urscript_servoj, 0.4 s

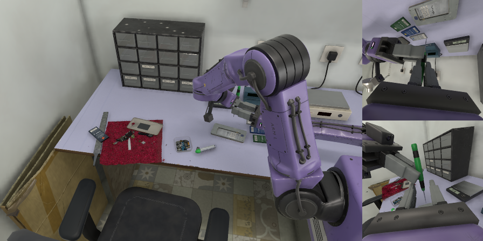R joints 74 -12 87 68 -42 16 110, 496 359 145, 37 93 0, 93 -37 0, 36. L joints 170 17 -34 117 76 -59 -105, 490 373 180, 60 -51 -62, 65 76 0, 12. Torso joints 597. Camera -282 448 756, 73 12 -67, 16 -99 0
servoj([1.2950, -0.2061, 1.5186, 1.1827, -0.7303, 0.2758, 1.9186]) # right
rq_move(157) # right
servoj([2.9611, 0.2981, -0.5974, 2.0434, 1.3299, -1.0328, -1.8341]) # left
rq_move(222) # left
set_torso([0.597])

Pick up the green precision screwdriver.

servoj([1.2771, -0.2463, 1.5399, 1.1194, -0.7470, 0.2455, 1.9263]) # right
servoj([2.9613, 0.2989, -0.5976, 2.0433, 1.3301, -1.0329, -1.8353]) # left
rq_move(254) # left
